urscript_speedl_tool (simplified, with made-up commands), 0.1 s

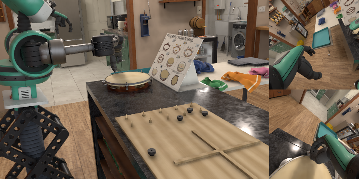R -148 365 1612, 1 100 1, -24 -1 97, 17, tips 15 31 124, 23 63 125, 6 64 125, -10 43 56, -22 42 51. L -466 125 1738, 3 100 1, -72 3 -70, 75, tips 15 -2 124, 24 -92 125, 7 -92 125, -10 -40 66, -21 -39 60. Base. Camera 444, -2 30 95, 100 6 0

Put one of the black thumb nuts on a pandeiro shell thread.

right: speedl(in_tool([-0.002, -0.004, 0.023, 0.00, 0.00, 0.00]), a=5)
right: rq_move(249)
right: set_thumb([0.000, 0.000, 0.000])
right: set_index([0.000, 0.000, 0.000])
right: set_middle([0.000, 0.000, 0.000])
right: set_ring([0.000, 0.000, 0.000])
right: set_little([0.000, 0.000, 0.000])
left: speedl(in_tool([0.000, 0.000, 0.000, 0.00, 0.00, 0.00]), a=5)
left: rq_move(56)
left: set_thumb([0.000, 0.000, 0.000])
left: set_index([0.000, 0.000, 0.000])
left: set_middle([0.000, 0.000, 0.000])
left: set_ring([0.000, 0.000, 0.000])
left: set_little([0.000, 0.000, 0.000])
set_base([0.000, 0.000, 0.00])
